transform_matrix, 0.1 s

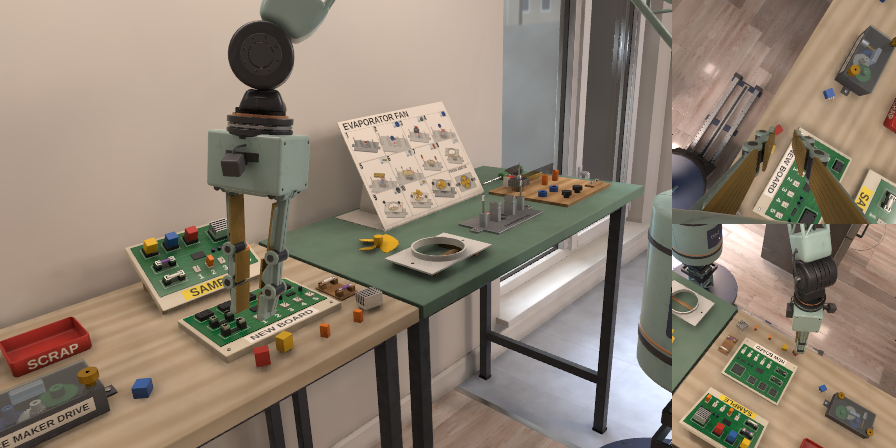R 780 -404 109, 18 -2 -98, 39 -92 9, 34. Base. Camera 1129 230 446, -60 -74 -31, -75 65 -8
matrix: 0.904 0.388 0.181 0.780 0.398 -0.917 -0.024 -0.404 0.157 0.094 -0.983 0.109; gripper: 0.034
base: 0.000 0.000 0.000

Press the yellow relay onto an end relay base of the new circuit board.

matrix: 0.895 0.335 0.293 0.763 0.338 -0.940 0.042 -0.404 0.290 0.062 -0.955 0.109
